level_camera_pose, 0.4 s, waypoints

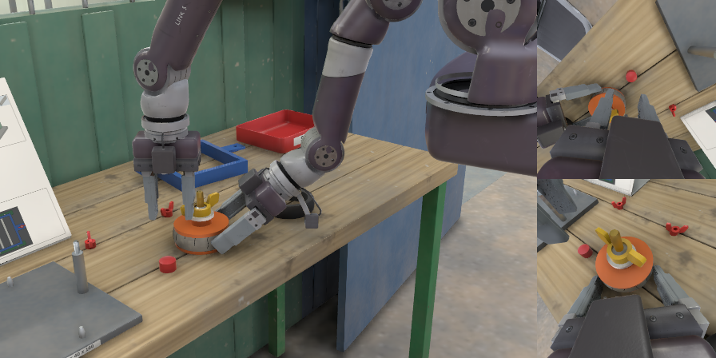R -89 491 966, -78 62 -8, -10 0 100, 92. L -158 415 888, -2 100 0, -100 -2 0, 45. Base. Camera 1312, -1 38 92, 100 1 0
R478623491422562492490500600092 L461604472498600500400498500045 B500500500

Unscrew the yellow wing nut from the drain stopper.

R478624491423563493490500600079 L465601480499600500404499528051
